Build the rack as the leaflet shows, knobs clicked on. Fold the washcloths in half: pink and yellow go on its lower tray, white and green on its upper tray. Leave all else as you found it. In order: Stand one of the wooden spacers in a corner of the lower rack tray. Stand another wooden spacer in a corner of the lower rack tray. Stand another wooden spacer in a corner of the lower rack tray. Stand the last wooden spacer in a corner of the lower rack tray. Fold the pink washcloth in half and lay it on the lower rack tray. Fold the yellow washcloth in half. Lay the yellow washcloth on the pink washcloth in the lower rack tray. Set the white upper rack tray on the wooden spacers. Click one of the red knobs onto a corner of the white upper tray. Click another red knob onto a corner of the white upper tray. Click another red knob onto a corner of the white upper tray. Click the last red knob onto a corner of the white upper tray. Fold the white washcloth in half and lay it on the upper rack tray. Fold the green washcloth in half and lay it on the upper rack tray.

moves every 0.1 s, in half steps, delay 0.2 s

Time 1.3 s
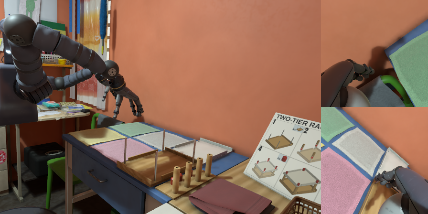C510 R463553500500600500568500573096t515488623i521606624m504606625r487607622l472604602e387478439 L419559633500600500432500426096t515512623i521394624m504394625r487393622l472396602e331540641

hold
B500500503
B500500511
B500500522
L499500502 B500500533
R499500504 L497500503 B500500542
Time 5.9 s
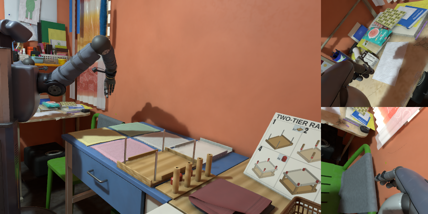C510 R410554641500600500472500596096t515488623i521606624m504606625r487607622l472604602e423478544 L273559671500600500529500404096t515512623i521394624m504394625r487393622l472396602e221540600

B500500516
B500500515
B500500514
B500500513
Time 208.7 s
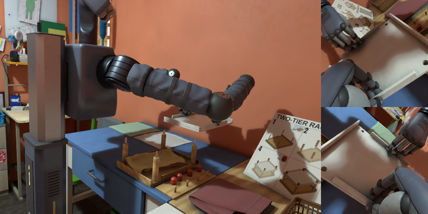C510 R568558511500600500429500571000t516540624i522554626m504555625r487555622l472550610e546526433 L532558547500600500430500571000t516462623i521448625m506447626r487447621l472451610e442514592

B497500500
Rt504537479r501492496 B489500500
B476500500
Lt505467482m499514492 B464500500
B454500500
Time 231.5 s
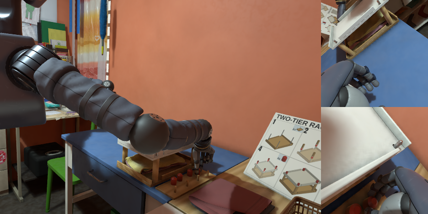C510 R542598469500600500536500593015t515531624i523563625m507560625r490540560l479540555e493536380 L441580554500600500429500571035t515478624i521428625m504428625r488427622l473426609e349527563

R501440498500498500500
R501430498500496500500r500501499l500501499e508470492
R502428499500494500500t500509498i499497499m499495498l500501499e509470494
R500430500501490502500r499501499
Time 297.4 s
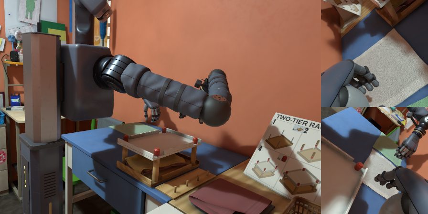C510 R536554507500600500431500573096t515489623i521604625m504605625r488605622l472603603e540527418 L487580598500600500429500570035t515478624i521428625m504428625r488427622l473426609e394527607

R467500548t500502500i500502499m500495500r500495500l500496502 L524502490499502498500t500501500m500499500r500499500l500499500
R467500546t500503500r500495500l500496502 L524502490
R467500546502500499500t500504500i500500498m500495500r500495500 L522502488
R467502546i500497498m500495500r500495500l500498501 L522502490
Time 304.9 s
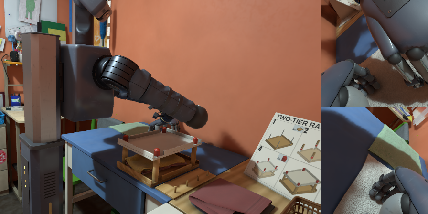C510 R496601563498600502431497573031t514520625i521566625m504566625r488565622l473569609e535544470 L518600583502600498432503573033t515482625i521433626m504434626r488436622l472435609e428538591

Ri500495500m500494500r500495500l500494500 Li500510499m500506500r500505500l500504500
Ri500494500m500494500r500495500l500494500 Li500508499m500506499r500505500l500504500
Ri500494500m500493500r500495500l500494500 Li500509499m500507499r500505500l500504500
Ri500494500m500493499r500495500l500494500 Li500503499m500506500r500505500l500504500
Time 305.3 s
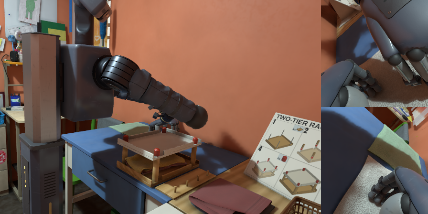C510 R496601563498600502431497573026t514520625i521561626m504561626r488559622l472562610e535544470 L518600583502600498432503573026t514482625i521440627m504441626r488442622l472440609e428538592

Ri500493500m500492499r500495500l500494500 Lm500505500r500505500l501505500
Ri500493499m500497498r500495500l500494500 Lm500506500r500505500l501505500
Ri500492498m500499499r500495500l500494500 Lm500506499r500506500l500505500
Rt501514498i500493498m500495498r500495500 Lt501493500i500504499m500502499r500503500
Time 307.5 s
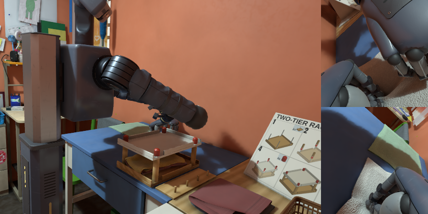C510 R496601563498600503431497573000t512543621i521545624m503545624r488547622l472550610e535544470 L518601583502600498432503573000t515467624i521453625m504454625r487453622l472451609e427538592

R502480501
R502484501 L500510500
Rt507529483
Ri498484490m501494494r500504500l500504500
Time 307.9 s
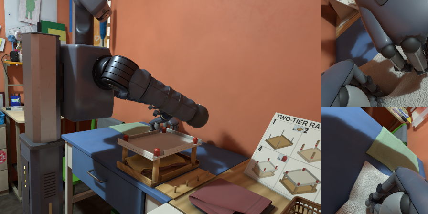C510 R495597562498600502431497573000t513543621i521545624m504546625r488547622l472549610e536543470 L518601583502600498432503573000t515467624i521452625m504454625r487453622l472451609e427538592

L502502501
Rm500493494
Rt506527483i499482490m498492495
Rt506526483i499482490 L500502500
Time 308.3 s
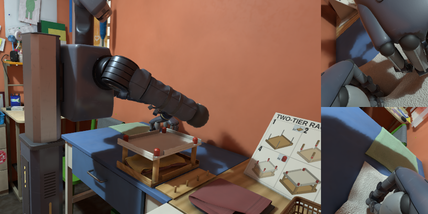C510 R496596563498600502431497573000t513545621i521548624m506549625r488550622l473552610e536542470 L518600584502600498432503573000t515467624i522452625m504454625r487453622l472451609e427538592

Rt506524484i500483491m502493496
Ri501484491m502493496
R500498500t505519487i501487493m501496497r500501500l500501500 L500500500
R500494500t503506496i504498499m501502500r500503500l500503500 L500498500
R502490499t502489502i506513503m500511502r500503499l501505499 L500494500
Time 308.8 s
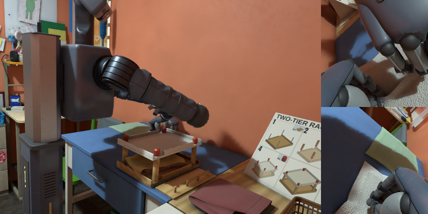C510 R496596563498600502431497573000t511546619i519547624m502548624r488551622l473553610e536542470 L518600584502600498432503573000t515467624i522452625m504454625r487453622l472451609e427538592

R502488499499500498500t502489503i506513504m500511503r500505500l500505500 L500488500
R502486499498500499500t500482504i503517504m499512502r500512501l500506500 L500484500
R499486498t500492502i500506501m501505501r500506500l499506500 L500484500
R500484500t501491501i499509500m501508500r500509500l500507500 L500484500
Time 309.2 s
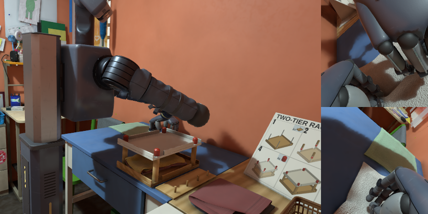C510 R496595563498600502431497573004t512539620i523557626m502557626r488554621l473557609e537541470 L518599583502600498432503573000t515466624i522452625m504454625r487453622l472451609e427537592

R502484499499500498500t501499501i498500498m501501499r500501500l500504500 L500484500
R502486499t501493501i499506498m501507499r500508500l500509500 L500486500
R499486498498500499500t501499501i499500499m501502500r500503500l500504500 L500486500
R500486500t501492501i499508500m501508500r500509500l500510500 L500486500
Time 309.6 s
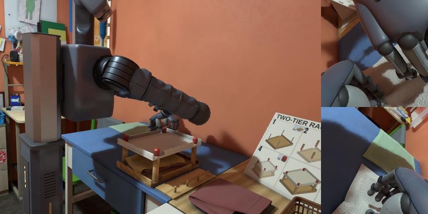C510 R496591562499600501431498573024t513527623i523567627m503565626r488564622l473565609e537540470 L518596583502600498432503573000t515466624i522452625m504454625r487453622l472451609e427536593

R500486500t501498501i499502500m500502500r500503500l500503500 L500486500
R502488499t501494500i500506499m500506499r500506500l500506500 L499488498
R502492499 L499492498
R500496500t501498500i500502499 L500496500
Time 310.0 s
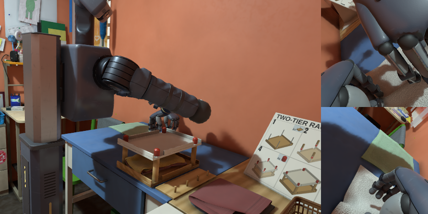C510 R496589562500600500431499573033t514523624i522571626m504571626r488571622l472573609e538538471 L518593584502600498432503573000t515466624i522452625m504454625r487453622l472451609e426534594

Rm500501500
Rl500501500
R500500500499500498500
hold
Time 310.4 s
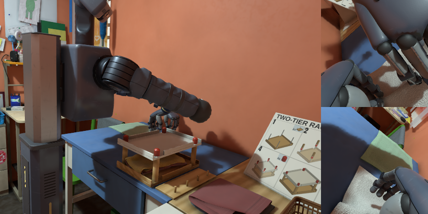C510 R496587562500600500431499573040t515519624i521574625m504575625r488575622l472576609e538538471 L518592583502600498432503573000t515466624i522452625m504454625r487453622l472451609e426534594

hold
R499502498
R501506498
R503514497
R506520498
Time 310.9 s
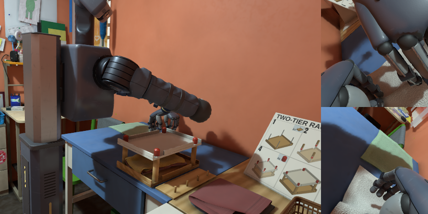C510 R496587562500600500431500573040t515519624i521574625m504575625r488575622l472577609e538538471 L518592583502600498432503573000t515466624i522452625m504454625r487453622l472451609e426534594

R506524498
R503524497
R501524498
R502526499
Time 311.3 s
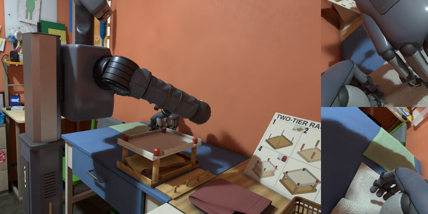C510 R498591562500600500431500573040t515519624i521574625m504575625r488575622l472577609e537539470 L518592583502600498432503573000t515466624i522452625m504454625r487453622l472451609e426534594

R500522500
R500518500
R500512500
R500508500
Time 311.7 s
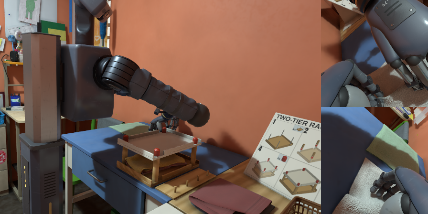C510 R498596561500600500431500573040t515519624i521574625m504575625r488575622l472577609e536542470 L518592583502600498432503573000t515466624i522452625m504454625r487453622l472451609e426534594

hold
hold
hold
Rt500504500i500496500m500495500r500494500l500496500
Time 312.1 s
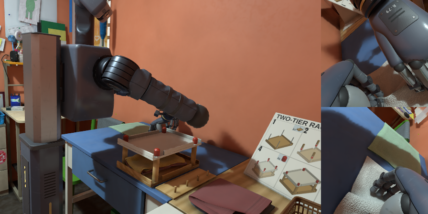C510 R498599561500600500431500573040t515519624i521574625m504575625r488575622l472577609e536543470 L518592583502600498432503573000t515466624i522452625m504454625r487453622l472451609e426534594

hold
Rt500504500i500496500m500495500r500494500l500496500
Rt500503500i500496500m500495500r500494500l500495500
Rt500503500m500495500r500494500l500495500
Rt500503500i500496500m500495500r500494500l500495500
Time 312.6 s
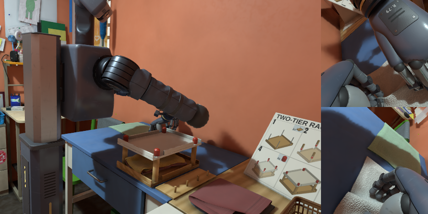C510 R498598562500600500431500573032t515523624i521570625m504570625r488569622l472573609e536543470 L518592583502600498432503573000t515466624i522452625m504454625r487453622l472451609e426534594

Rt500503500i500496500m500495500r500494500l500495500
Rt500503500m500495500r500494500l500494500
Rt500504500i500496500m500495500r500494499l500494500
Ri500496500m500495500r500494499l500494500
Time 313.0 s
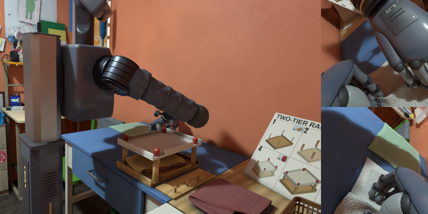C510 R498598562500600500431500573023t515526624i521565625m504564625r487562622l472567609e536543470 L518592583502600498432503573000t515466624i522452625m504454625r487453622l472451609e426534594

Rt500504500i500496500m500495500r500494500l501494500
Rt500504500i500496500m500495500r500495500l501494500
Rt500504500i500496500m500495500r500495500l500494500
Rt500505500i500496500m500495500r500494500l500494500
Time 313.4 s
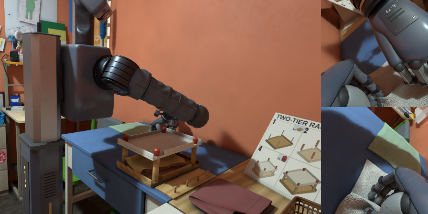C510 R498598562500600500431500573013t515531624i521560625m504557625r487554622l472558610e536543470 L518592583502600498432503573000t515466624i522452625m504454625r487453622l472451609e426534594

Rt500505500i500496500m500494500l500494500
R499500498t500506500i500495500m500494499
Rt500507500i500495500m500494499
Rt500504499i500494500
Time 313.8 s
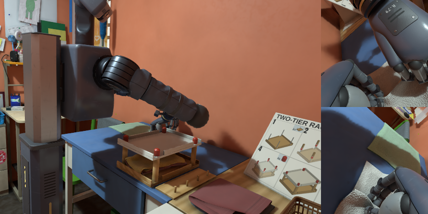C510 R498598562500600500431500573007t515533625i521557625m504553626r487549623l472552610e536543470 L518592583502600498432503573000t515466624i522452625m504454625r487453622l472451609e426534594

Ri499494499
Rt501508498i499493498
Rt503526492i499490496m501493496
Rt505541483i498483492m502489494
